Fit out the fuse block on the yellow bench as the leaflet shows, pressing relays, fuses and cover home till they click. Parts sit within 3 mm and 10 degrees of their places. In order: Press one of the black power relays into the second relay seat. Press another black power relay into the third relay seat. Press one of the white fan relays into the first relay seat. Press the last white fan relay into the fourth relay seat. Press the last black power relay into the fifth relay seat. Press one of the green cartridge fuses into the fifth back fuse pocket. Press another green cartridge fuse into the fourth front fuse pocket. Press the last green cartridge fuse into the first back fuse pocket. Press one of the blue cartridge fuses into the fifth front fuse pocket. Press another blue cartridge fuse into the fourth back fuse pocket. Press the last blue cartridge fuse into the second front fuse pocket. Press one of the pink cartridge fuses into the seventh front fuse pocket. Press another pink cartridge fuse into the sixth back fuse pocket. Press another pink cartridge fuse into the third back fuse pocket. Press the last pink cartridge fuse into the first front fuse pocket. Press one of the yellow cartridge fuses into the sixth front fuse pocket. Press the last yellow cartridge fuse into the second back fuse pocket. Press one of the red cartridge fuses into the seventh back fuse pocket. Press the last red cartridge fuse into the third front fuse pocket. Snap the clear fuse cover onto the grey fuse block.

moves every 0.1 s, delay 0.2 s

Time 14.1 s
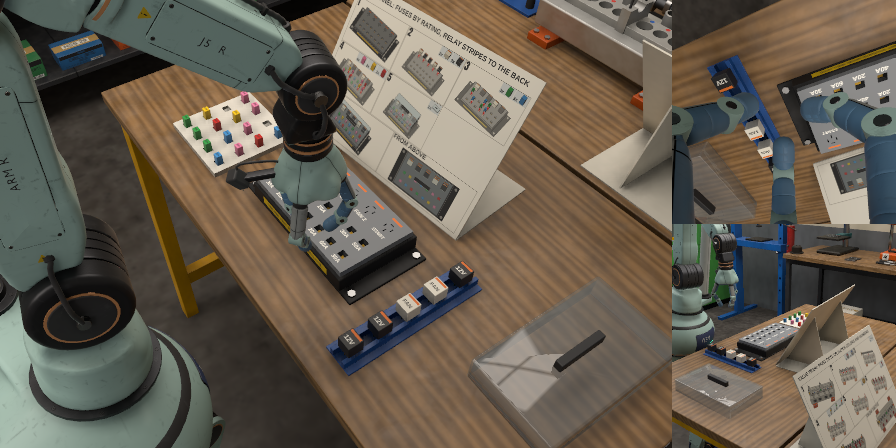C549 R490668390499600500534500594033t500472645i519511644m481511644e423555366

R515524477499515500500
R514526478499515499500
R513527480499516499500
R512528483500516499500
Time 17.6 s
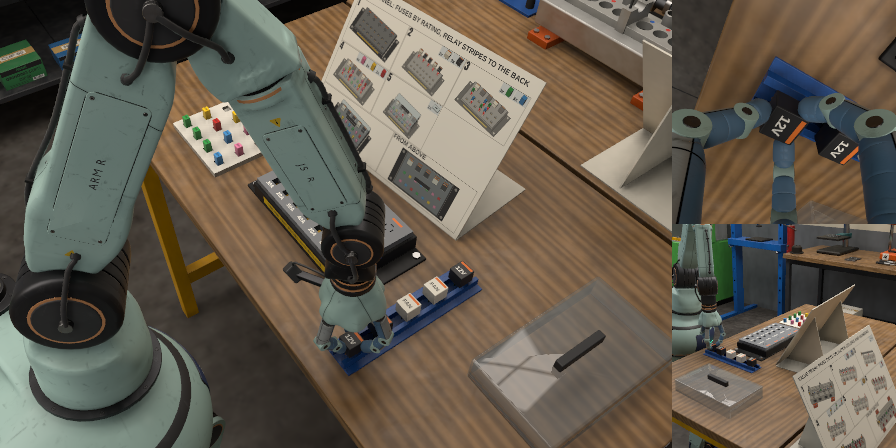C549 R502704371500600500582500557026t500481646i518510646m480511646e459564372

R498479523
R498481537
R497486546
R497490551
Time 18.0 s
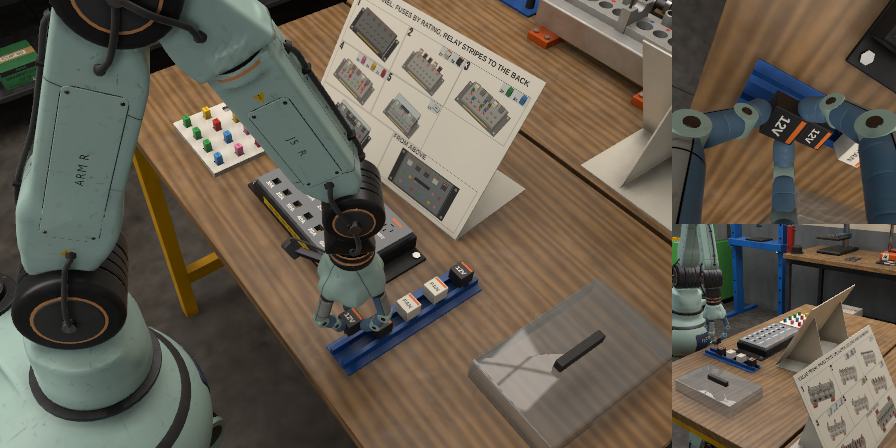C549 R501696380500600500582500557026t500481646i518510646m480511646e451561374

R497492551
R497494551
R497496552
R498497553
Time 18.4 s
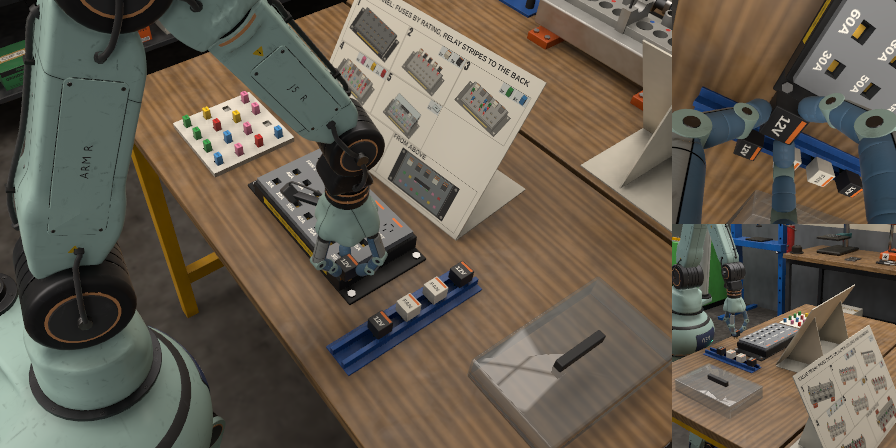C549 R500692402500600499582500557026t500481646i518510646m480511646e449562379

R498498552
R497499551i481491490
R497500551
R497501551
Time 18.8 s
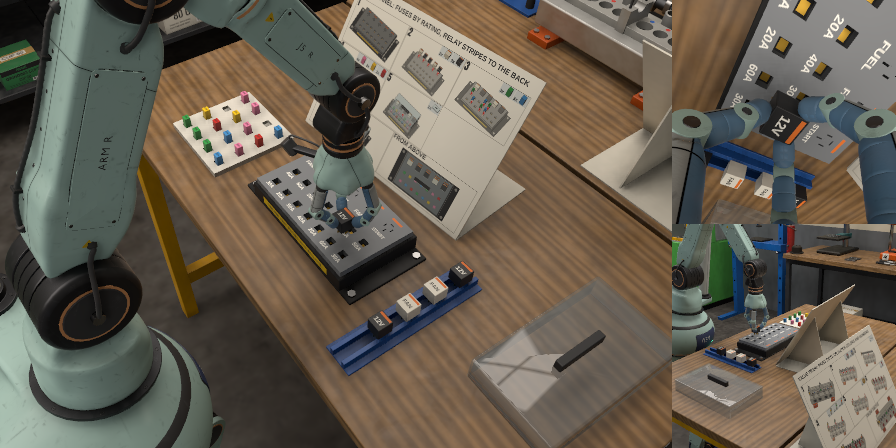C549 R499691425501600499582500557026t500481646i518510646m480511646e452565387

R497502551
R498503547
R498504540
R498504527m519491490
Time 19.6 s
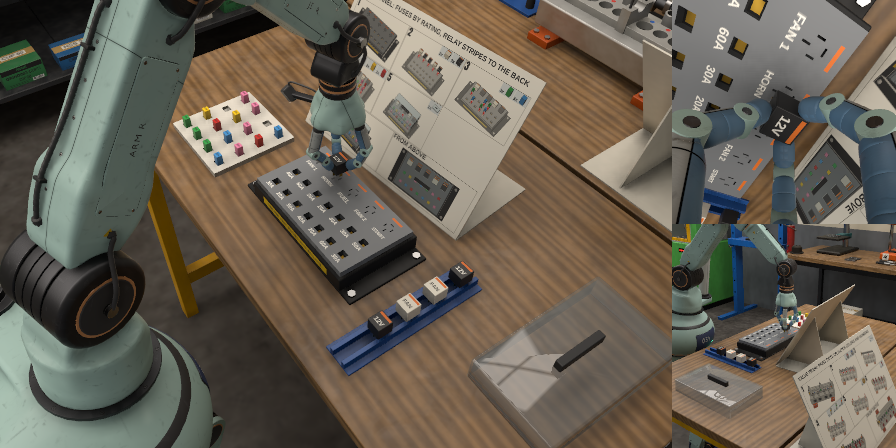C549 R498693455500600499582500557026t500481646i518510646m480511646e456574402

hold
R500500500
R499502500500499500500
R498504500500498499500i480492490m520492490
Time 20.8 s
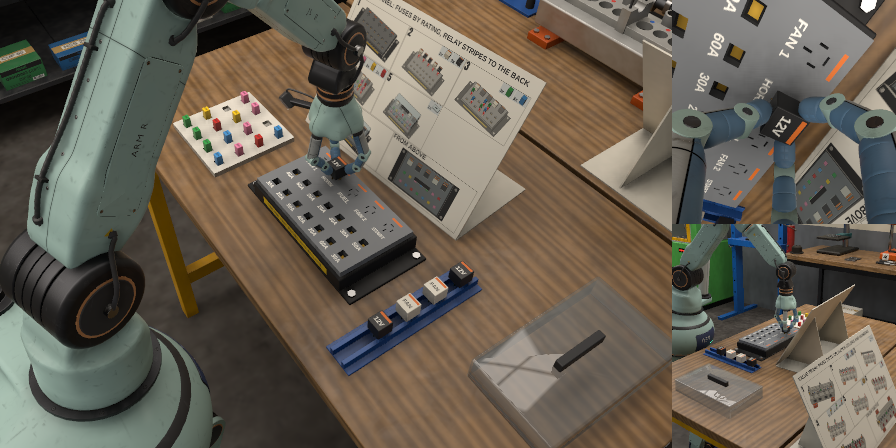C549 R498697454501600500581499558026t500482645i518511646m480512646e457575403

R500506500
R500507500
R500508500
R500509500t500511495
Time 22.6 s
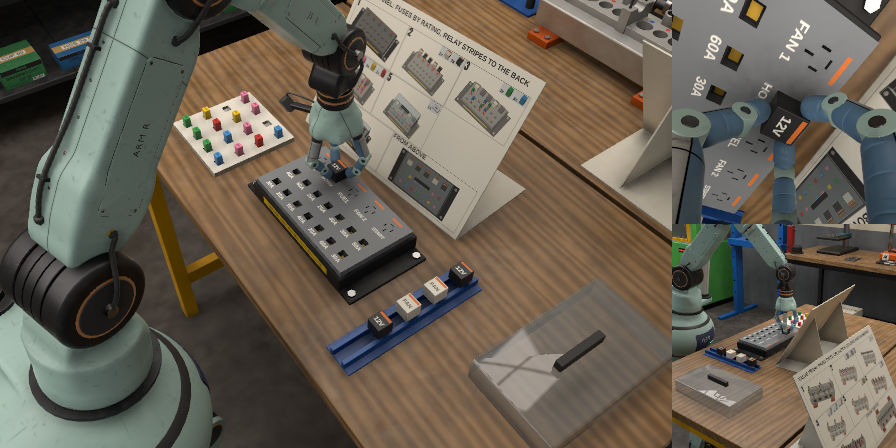C549 R498698454501600500581499558031t500479646i521512646m478513646e457575404

Rt500496501m499501501
hold
hold
R500499500m501499500
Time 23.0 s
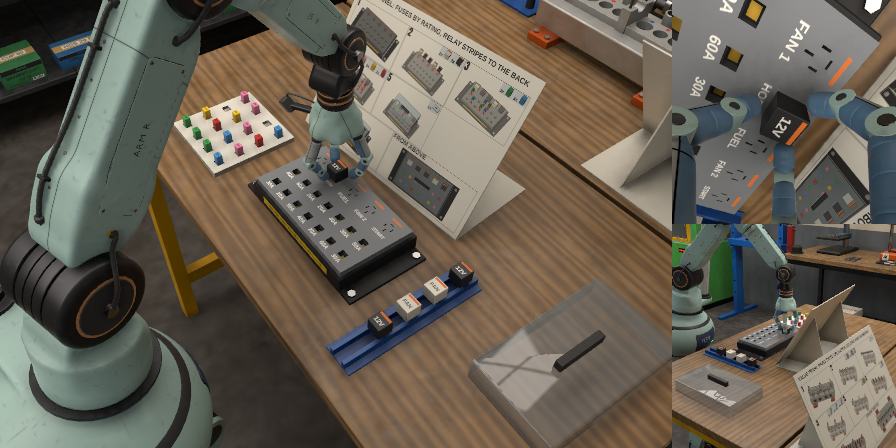C549 R498698454501600500581499558042t500472647i525514646m474515647e457575404

R500494500
R500487498t500497500i502502500m498501500
R501477492
R503470483t500497500
R506470469
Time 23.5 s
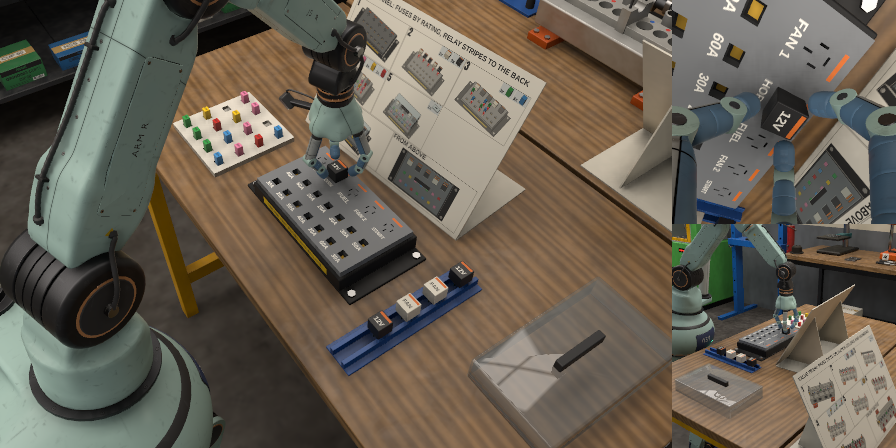C549 R498694454501600500581499558044t500470647i526515646m474515647e455572401

R509473457
R511480450
R511487448499501501500
R511493447
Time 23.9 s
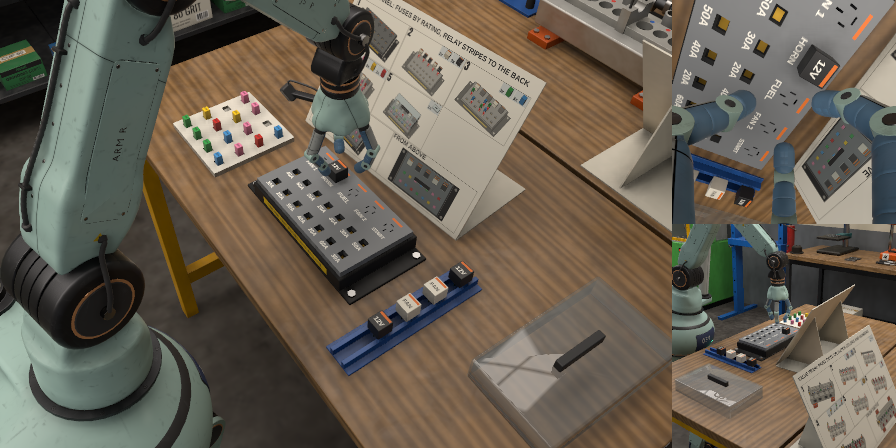C549 R500682439501600501581498558048t500468647i527516647m473516647e450565388

R512497446
R512501446
R511505446
R512509447
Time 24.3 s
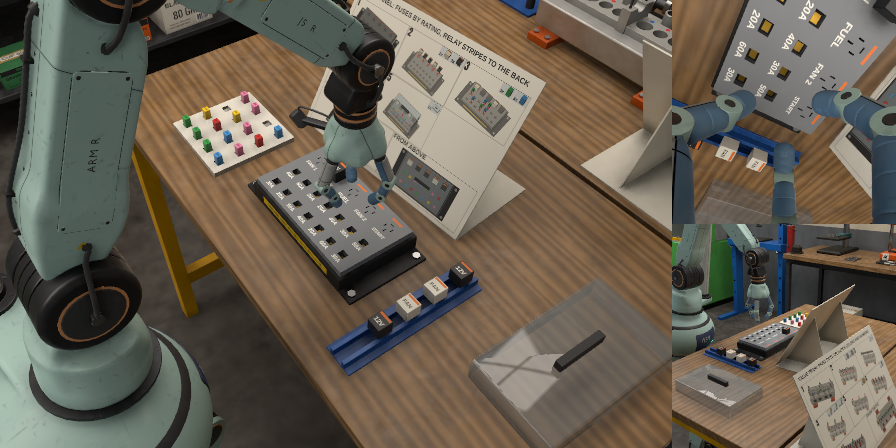C549 R505679416500600501582499557048t500468647i527516647m473516647e447561379

R512514448
R511520450499501500500
R510526454
R508531464
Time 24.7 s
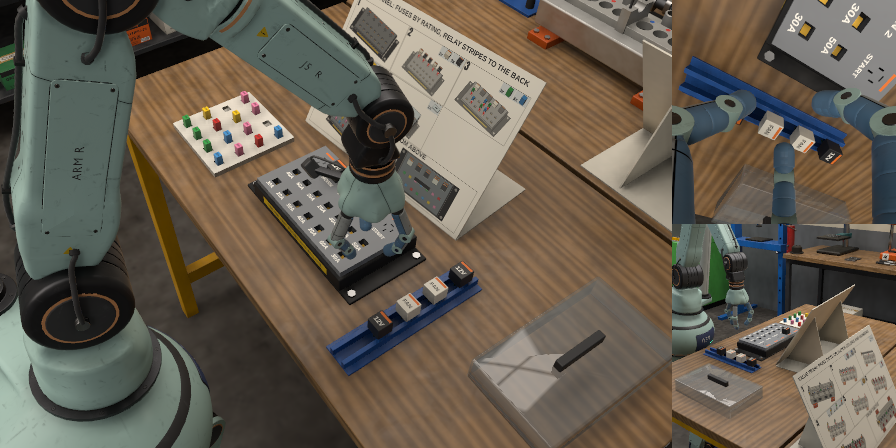C549 R509684393500600501582499557048t500468647i527516647m473516647e449561375

R506533475
R503526487
R501517495
R500508499
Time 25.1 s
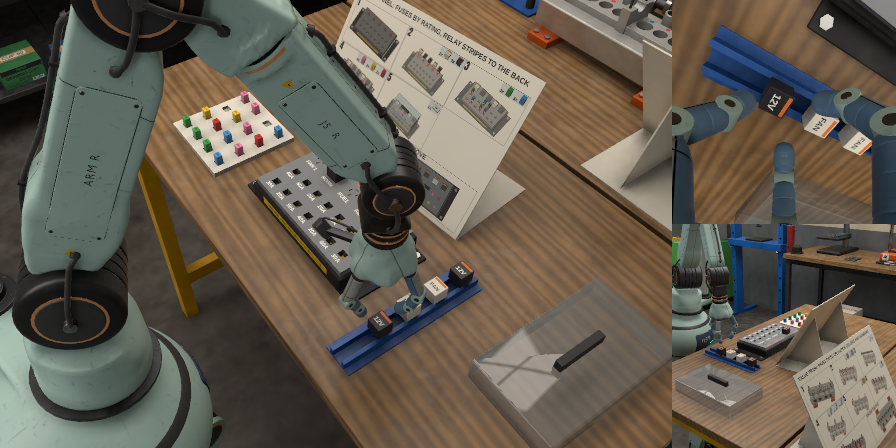C549 R512696379499600501582500557048t500468647i527516647m473516647e460565374

R500503500
hold
hold
R501504500
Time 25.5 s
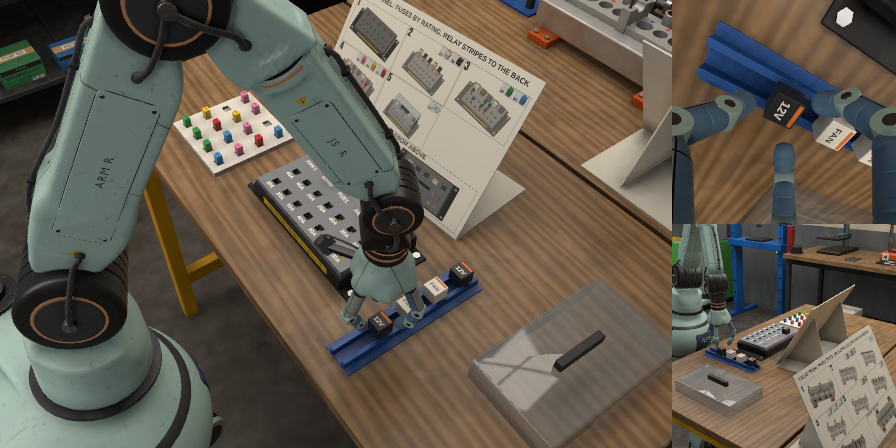C549 R512700379500600500582500557048t500468647i527516647m473516647e461566374

R501507499
R501510499
R501511500t500505500i496497500m505497500
R500509500
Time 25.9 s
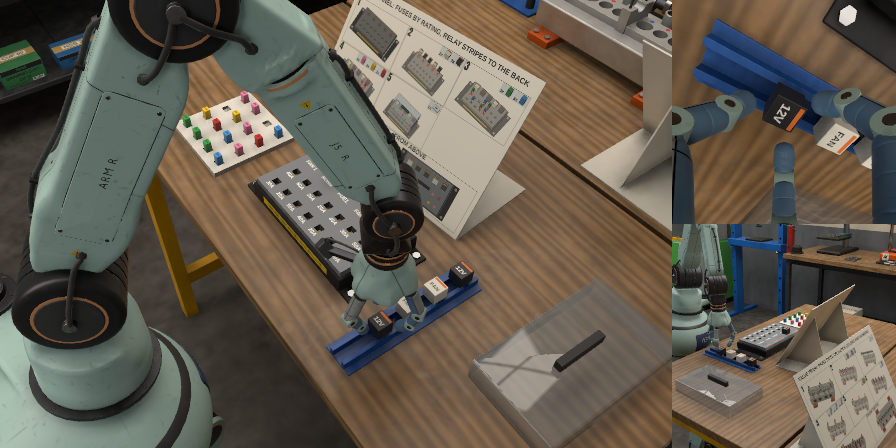C549 R513702378500600500582500557048t500468647i527516647m473516647e464567375

R500505500t500505500i496497500m505497500
Rt500505500i496498500m505497500
Rt500505500i496498500m505497500
R500500500t500505500i496498500m505497500
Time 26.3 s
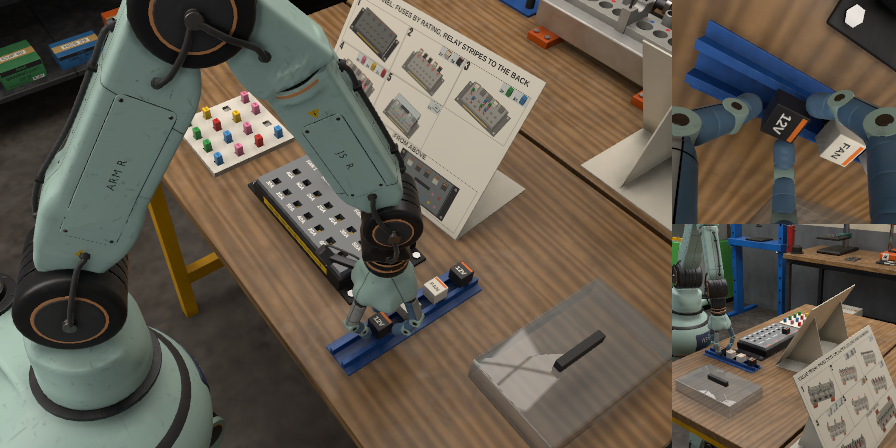C549 R513705378500600500582500557036t500474647i523513647m478513647e466568375

Rt500505500i499500500m501499500
Rt500505500i500501500
Rt500503499i495498499m506497498
Rt500507496i487492494m514493493
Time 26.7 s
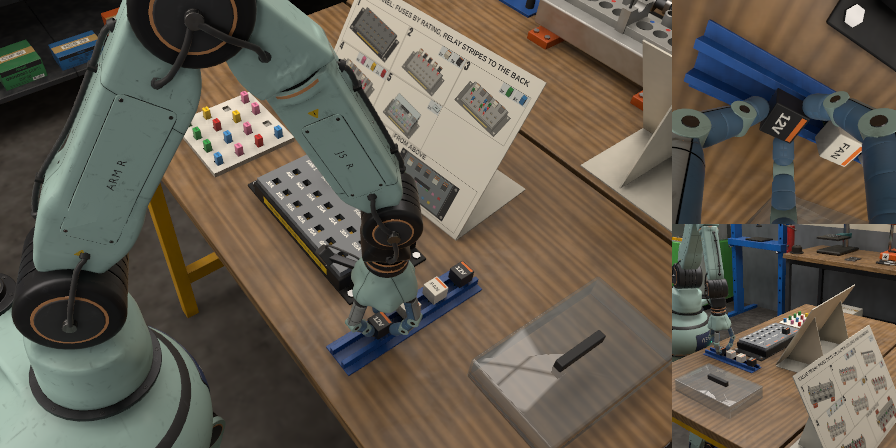C549 R513705378500600500582500557030t500480647i522513647m480511648e466568375

Rt500512494i480488490m521489489
Rt500513493i479488488m521489488
Ri479490490
R500499500m520491490
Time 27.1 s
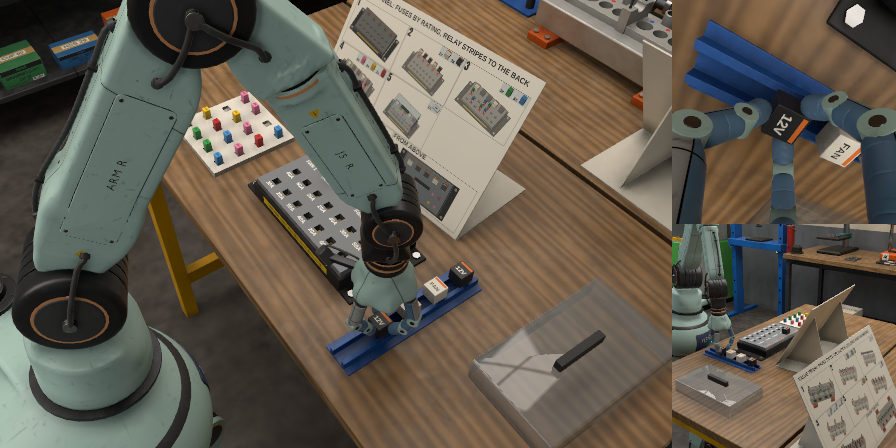C549 R513705378500600500582500557025t500481646i521510646m482509646e466568375

R500493500
R500486503
R497481516
R495479531
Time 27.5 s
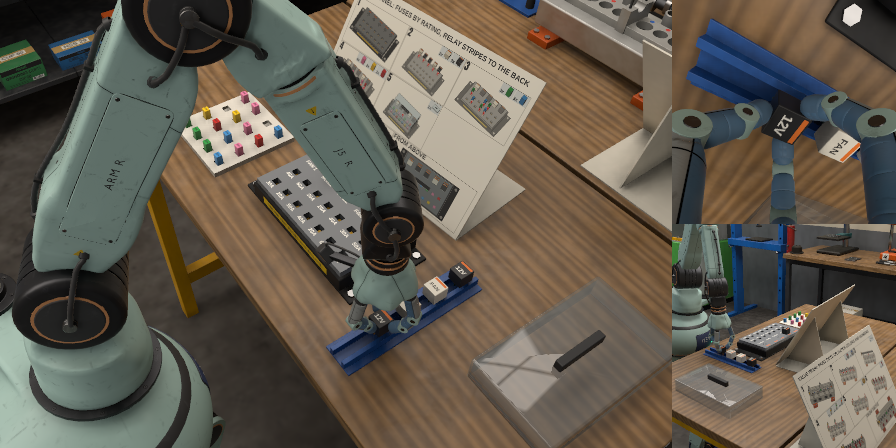C549 R513702379500600500582500557025t500482645i520511646m482509646e463567375

R494482542
R494487548
R493492550
R493495550t500512495i479490489m521492489
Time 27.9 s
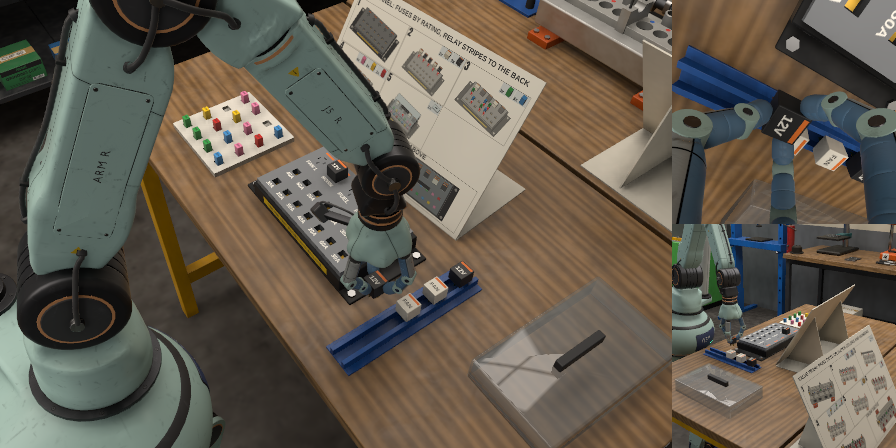C549 R511694396500600500582500557025t500482645i520511646m482509646e457564379

R493496551
R493497551
R493499551
R493500551
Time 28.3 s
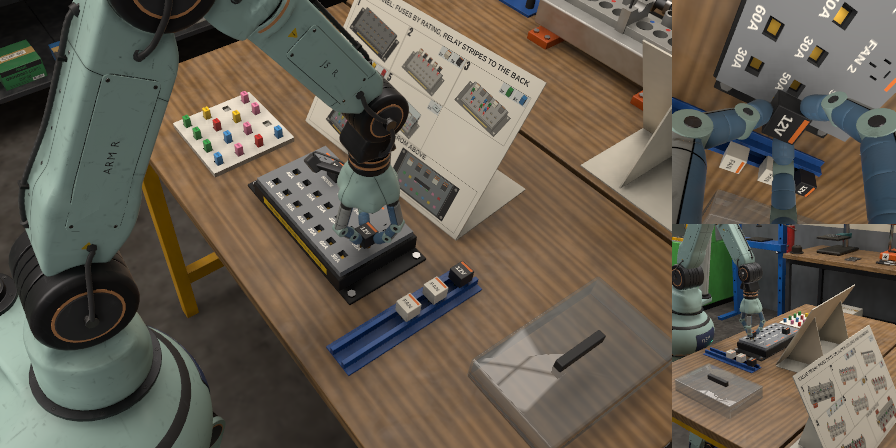C549 R508692418500600499582500557025t500482645i520511646m482510646e456566386

R493501549501500501500
R494502544
R496504532i478491489
R498505519
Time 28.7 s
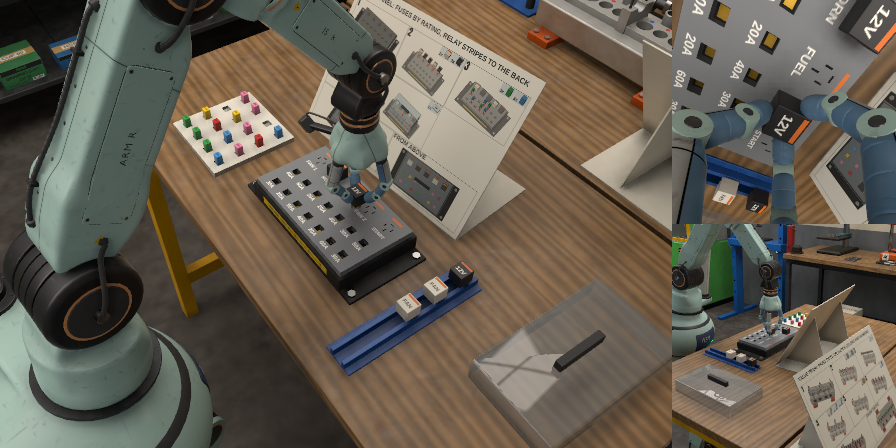C549 R505693439500600499582501557025t500482646i520511646m482510646e458571395

R499503509
hold
hold
hold
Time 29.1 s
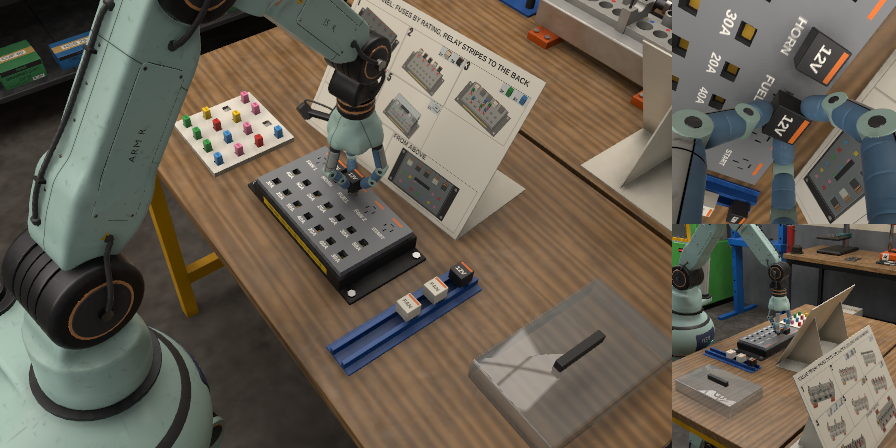C549 R505694444500600500582500557025t500482645i520511646m482510646e459573398

R500500499501500499500
R500502499t500511495i478491489m522493489
R500503499501500499500
R500504499501500499500
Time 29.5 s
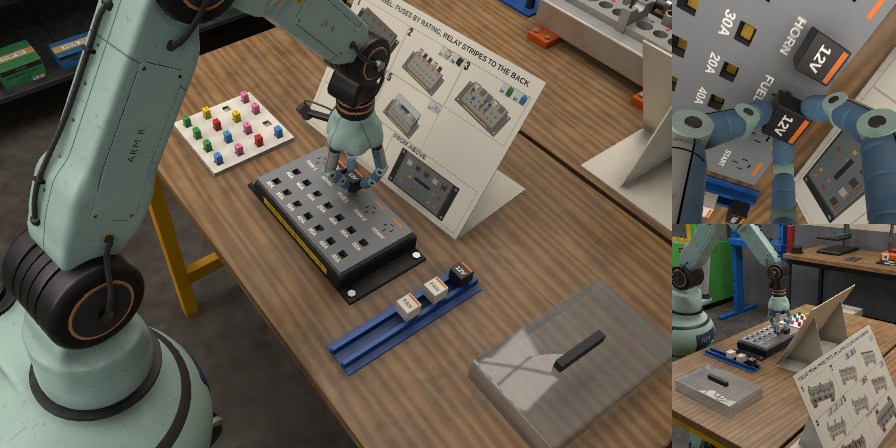C549 R505694444501600501582499557025t500482645i520511646m482510646e458572398

R500504500
R500504500
R500504500
R500504499
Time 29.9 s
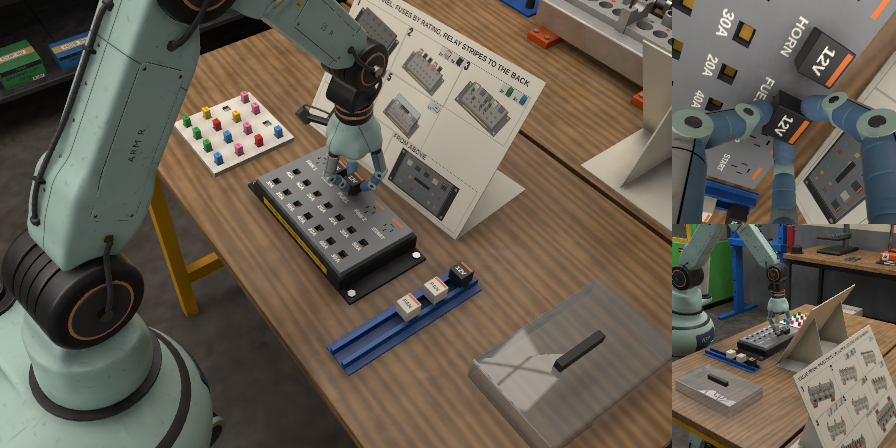C549 R505696444501600502582498557025t500482645i520511646m482510646e459573398

R500505500
R500506500
R500506500
R500507499t500510495i478492489
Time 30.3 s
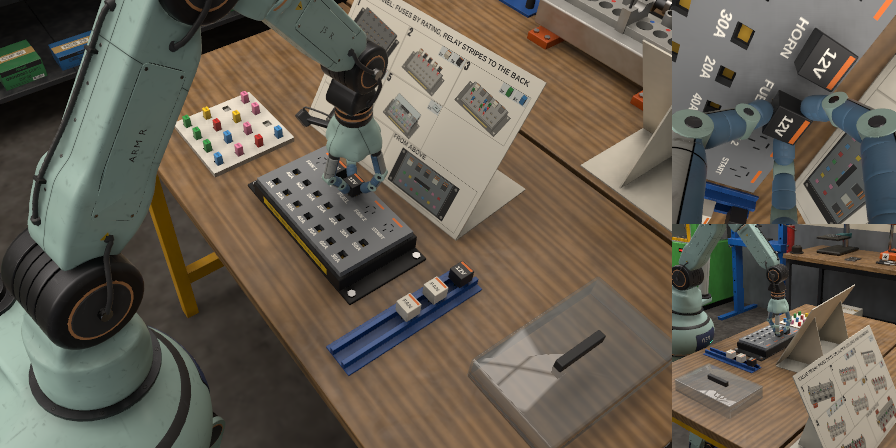C549 R505697444502600502582498557025t500482645i520511646m482510646e459573398

R500508500
R500509500
hold
R500500500
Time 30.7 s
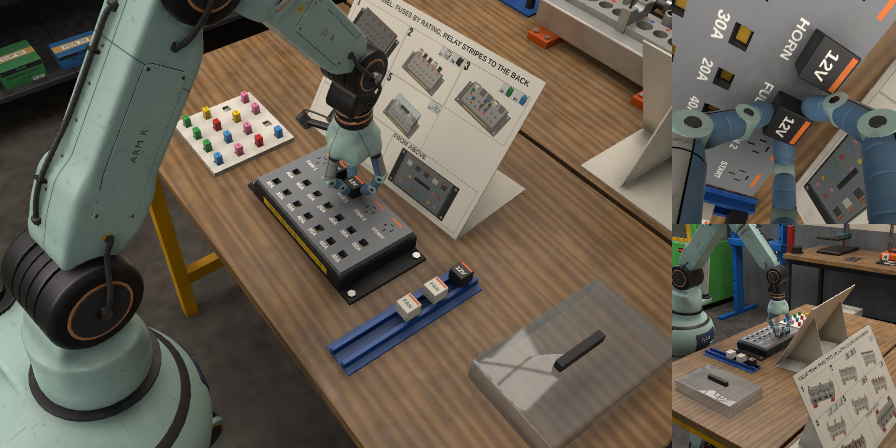C549 R505698444502600502582498557025t500483645i520512646m482510646e460574399

hold
hold
hold
hold
Rt500509497i477492489
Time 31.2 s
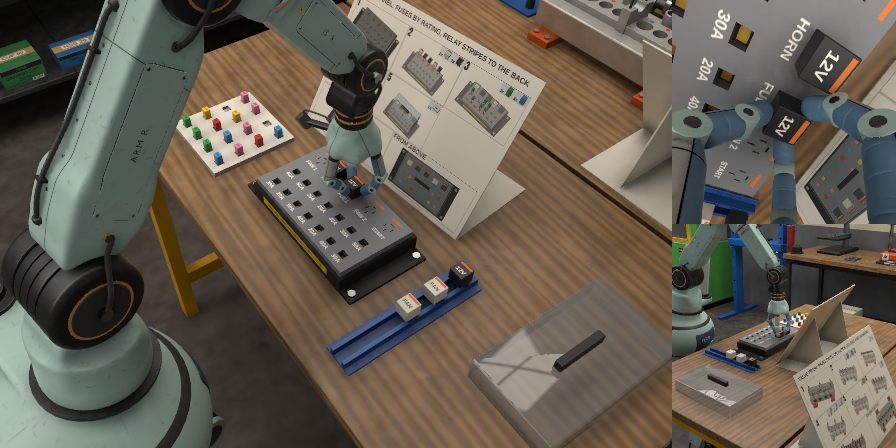C549 R505698444501600502582498557026t500482645i521512647m482510647e460574399

Rt500507497i482493492m517494492
Rt500503499i493497498m507498498
Rt500499500i501500500m499500500
Rt500497500i502502500m498501500
Rt500495500i504502500m496502500
Rt500492500i506504500m494504500
Rt500493501i507504500
Rt500495501i507504501
Ri507504501m499501500
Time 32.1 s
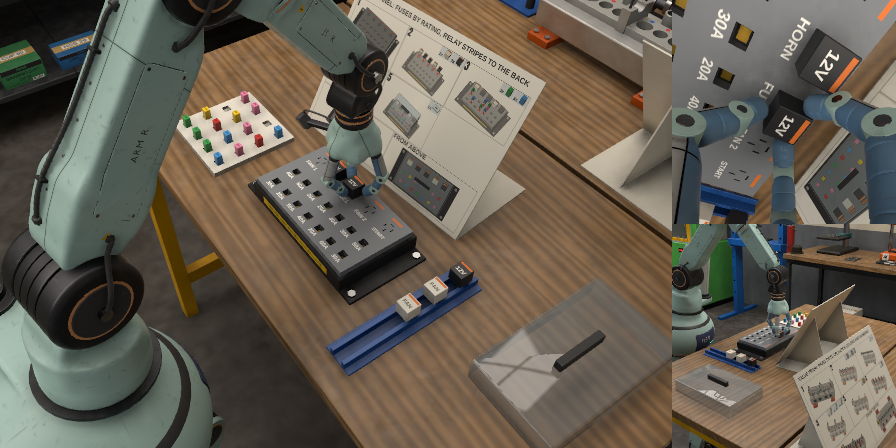C549 R505698443501600502582498557036t500475646i523513646m477513647e460574399

Ri507503501
R499499500
R499493499t500499500i504500501
R500486498t500496500i505501501m498501500
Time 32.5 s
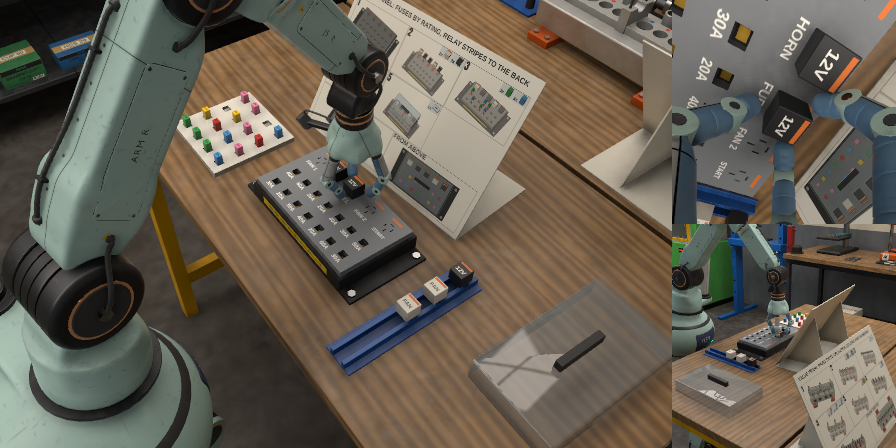C549 R505698444501600502582498556045t500472646i528518646m475515647e460573399

R504476489
R509468478i499499500m498501500
R514472465i496498499
R518480456499500501500i495497499
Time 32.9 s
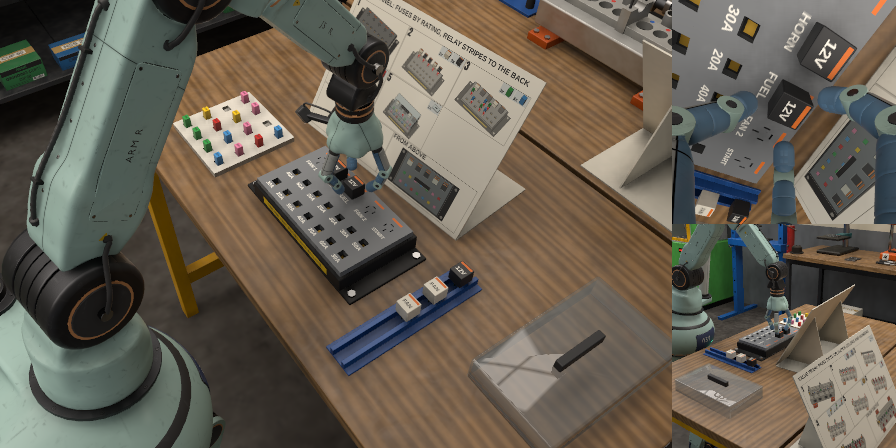C549 R506690440502600502582498557051t500468646i533519647m473515647e456569393

R520488452
R521494450
R521500450
R520505450
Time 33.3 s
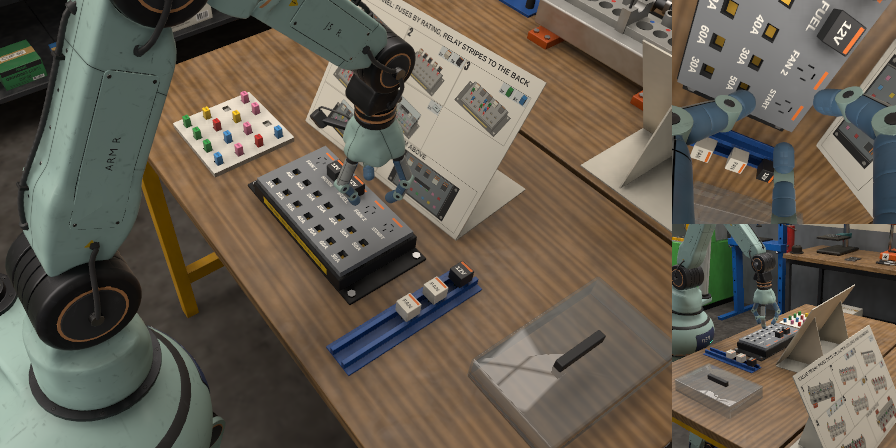C549 R513682421501600502582499557048t500468646i528516646m473516647e455565383

R520512451498500500500
R520519452
R517527460
R513533469
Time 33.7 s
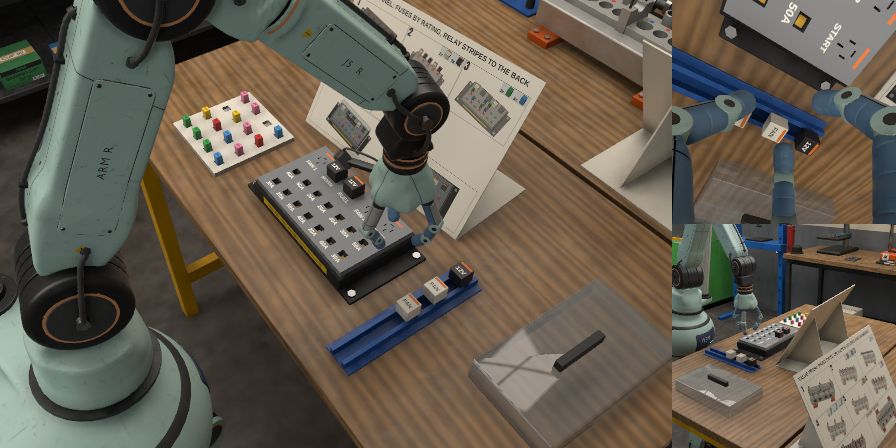C549 R522686399500600501582499557048t500468646i528516646m473516647e460566378

R508529481
R504521492
R501511498
hold
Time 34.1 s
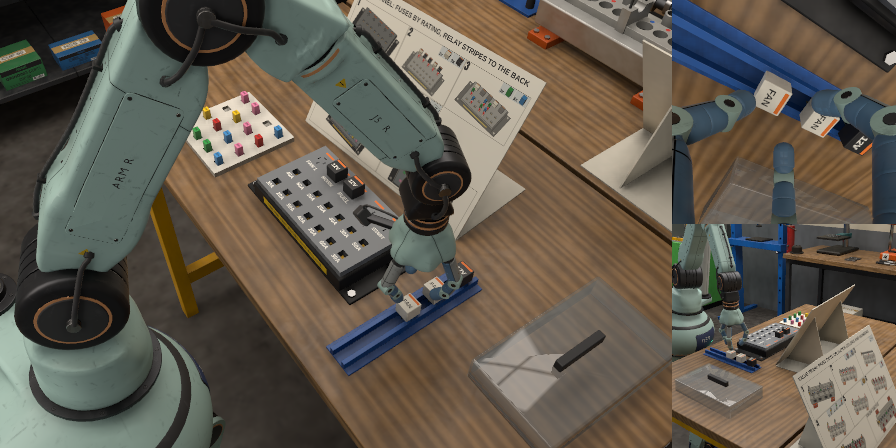C549 R526698388500600501582500557048t500468646i528516646m473516647e469571378

hold
hold
R496501498
R492502496
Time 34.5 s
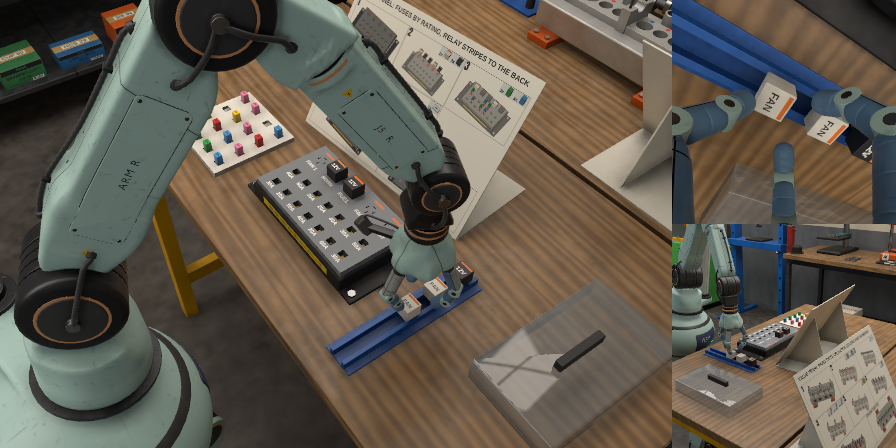C549 R526700387500600500582500557048t500468646i528516646m473516647e469571378

R494505497
R497508499
R499510500
R500510500t500505500i496498500m505497500
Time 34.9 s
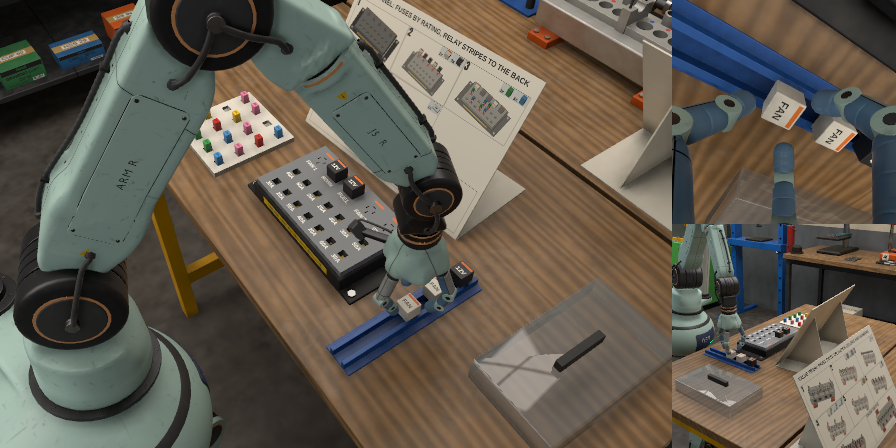C549 R524702386500600500582500557048t500468646i528516646m473516647e469571378

R500507500
R500504500i496498500m505497500
Rt500505500i496498500m505497499
Ri496498500m505497499
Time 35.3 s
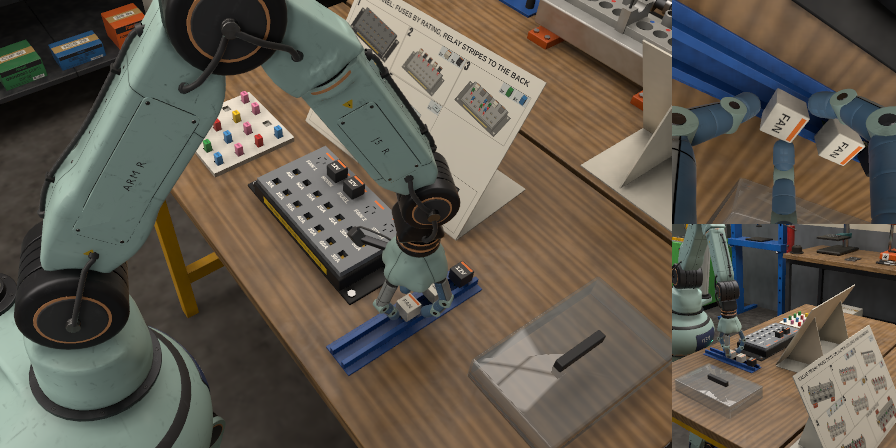C549 R524705386500600500582500557039t500472646i524514646m477513647e471572378

Rt500504500i496498500m505497500
Rt500505500i499499500m501499500
Ri501500500m499501500
Rt500502500
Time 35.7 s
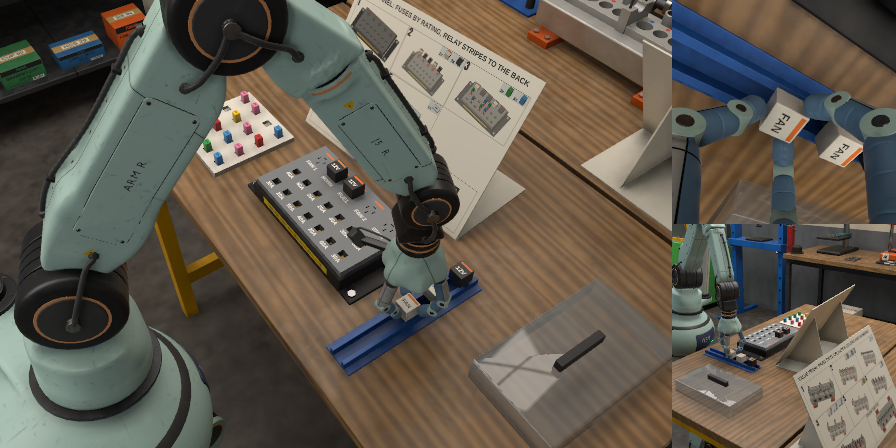C549 R524705386500600500582500557031t500478646i522512647m480511647e471572378

Rt500504498i491495497m509495496
Rt500510495i484491493m517491492
Rt500514493i480489490m521488489
Rm520490490
